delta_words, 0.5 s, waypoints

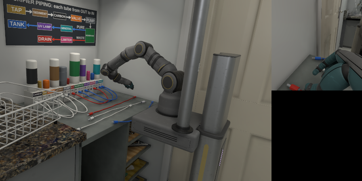R -7 360 1416, 34 71 62, 88 0 -48, 12, tips 13 22 104, 13 57 106, 5 36 62. Base. Camera 447, 2 26 97, 100 -9 0

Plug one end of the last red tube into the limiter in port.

R right 33 down 77 away 45 cw 3 open 1t501499500i500500500m500500500 B500500500
